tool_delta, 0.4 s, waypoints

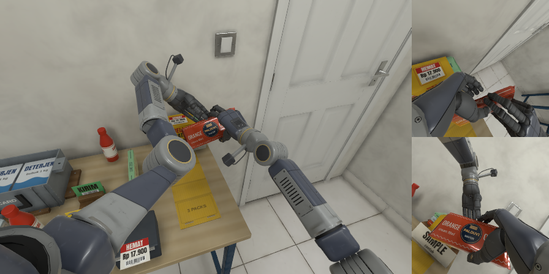R 36 413 563, -35 66 66, -40 -74 54, 80, tips 15 -1 125, 24 94 126, 6 94 125, -10 43 56, -22 42 51. L -1 388 597, 75 52 -40, -13 -48 -87, 38, tips 14 -20 125, 21 -74 126, 4 -73 125, -13 -74 122, -27 -76 109. Base. Head 20 39. Camera 637, 0 63 78, 100 0 0

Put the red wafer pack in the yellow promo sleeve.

R532445507523516509485t500511501i500496501m500495500r500500500l500500500 L508498461500500500499t500500500i500500500m500501500r500501500l500500500 B500500500
